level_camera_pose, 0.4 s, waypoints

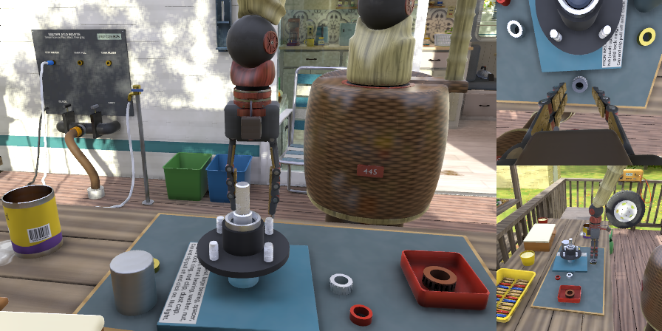R 8 306 673, 1 100 0, -100 1 8, 56. Camera 400, 0 34 94, 100 1 0
R502576418501600500400501508056

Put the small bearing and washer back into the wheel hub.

R502590419500600500400500508056
